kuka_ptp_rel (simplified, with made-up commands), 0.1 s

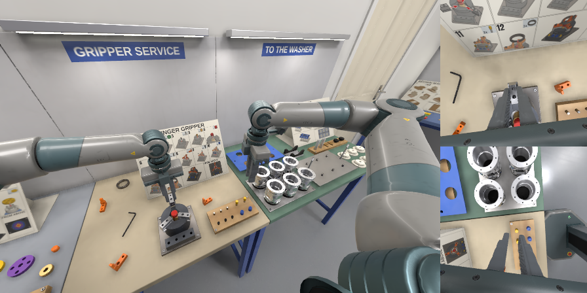R joints 107 63 -100 129 -81 89 -11, 463 -317 160, 0 0 -100, -97 25 0, 22. L joints 97 15 -101 101 -86 79 -94, 557 -10 84, 1 0 -100, 1 -100 0, 16. Torso joints 664. Base. Camera 136 -38 588, 75 -34 -57, -41 -91 0

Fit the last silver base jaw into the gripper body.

L: PTP_REL {A1 -0.06, A2 0.05, A3 -0.04, A4 0.05, A5 -0.08, A6 -0.04, A7 0.01}
L: GRIP(0.0)
